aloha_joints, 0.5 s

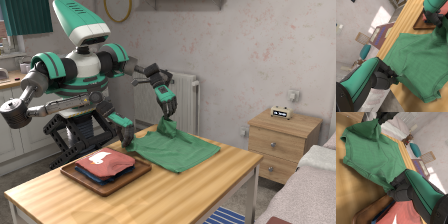R joints 65 55 -54 112 57 -67 10, 557 -167 61, 10 -12 -99, 79 62 0, 0, tips 15 40 125, 22 54 126, 3 49 126, -13 47 121, -28 50 110. L joints 75 34 -57 108 42 -87 33, 574 80 115, 7 16 -98, -93 38 0, 0, tips 13 -44 123, 22 -53 127, 4 -45 125, -13 -46 121, -27 -49 109. Torso joints 171. Base. Camera 1448 -928 604, -61 72 -33, 76 65 -2
[1.307, 0.599, -0.993, 1.883, 0.731, -1.523, 0.571, 0.00, 0.013, -0.044, 0.123, 0.022, -0.053, 0.127, 0.004, -0.045, 0.125, -0.013, -0.046, 0.121, -0.027, -0.049, 0.109, 1.133, 0.951, -0.935, 1.961, 0.995, -1.162, 0.171, 0.00, 0.015, 0.040, 0.125, 0.022, 0.054, 0.126, 0.003, 0.049, 0.126, -0.013, 0.047, 0.121, -0.028, 0.050, 0.110, 0.171, 0.000, 0.000, 0.000]

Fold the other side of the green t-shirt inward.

[1.310, 0.483, -1.074, 1.839, 0.648, -1.507, 0.555, 0.00, 0.021, -0.082, 0.099, 0.018, -0.025, 0.112, 0.005, -0.034, 0.118, -0.013, -0.046, 0.121, -0.027, -0.049, 0.109, 1.126, 0.960, -0.928, 1.953, 1.034, -1.139, 0.122, 0.00, 0.021, 0.083, 0.099, 0.019, 0.028, 0.113, 0.005, 0.035, 0.118, -0.013, 0.047, 0.121, -0.028, 0.049, 0.110, 0.171, 0.000, 0.000, 0.000]
